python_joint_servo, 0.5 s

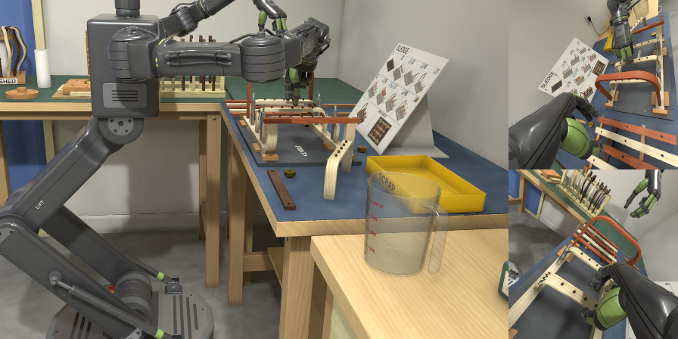R joints 94 33 -85 91 116 -63 -36, 472 -25 968, 0 5 -100, 0 100 5, 39, tips 15 20 124, 24 74 125, 6 74 125, -10 41 66, -22 39 60. L joints 102 67 -69 94 108 -85 -13, 463 309 1096, 0 0 -100, -69 73 0, 40, tips 15 -19 125, 24 -75 126, 7 -75 125, -10 -40 66, -21 -39 60. Torso joints 343. Base. Camera 120 -1477 1264, 16 93 -33, 99 -16 4
right.servo_j([1.643, 0.583, -1.491, 1.591, 2.025, -1.101, -0.631])
right.gripper.move(0.039)
right.move_thumb(0.015, 0.020, 0.124)
right.move_index(0.024, 0.074, 0.125)
right.move_middle(0.006, 0.074, 0.125)
right.move_ring(-0.010, 0.041, 0.066)
right.move_little(-0.022, 0.039, 0.060)
left.servo_j([1.776, 1.169, -1.202, 1.649, 1.881, -1.491, -0.235])
left.gripper.move(0.040)
left.move_thumb(0.015, -0.019, 0.125)
left.move_index(0.024, -0.075, 0.126)
left.move_middle(0.007, -0.075, 0.125)
left.move_ring(-0.010, -0.040, 0.066)
left.move_little(-0.021, -0.039, 0.060)
torso.move(0.343)
base.move(0.000, 0.000, 0.000)

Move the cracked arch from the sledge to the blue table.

right.servo_j([1.638, 0.572, -1.490, 1.584, 2.023, -1.100, -0.636])
right.gripper.move(0.040)
right.move_thumb(0.015, 0.019, 0.124)
right.move_index(0.024, 0.075, 0.125)
right.move_middle(0.006, 0.074, 0.126)
right.move_little(-0.021, 0.040, 0.059)
left.servo_j([1.794, 1.169, -1.196, 1.656, 1.869, -1.507, -0.193])
left.move_thumb(0.015, -0.020, 0.125)
left.move_middle(0.006, -0.076, 0.125)
left.move_ring(-0.010, -0.041, 0.065)
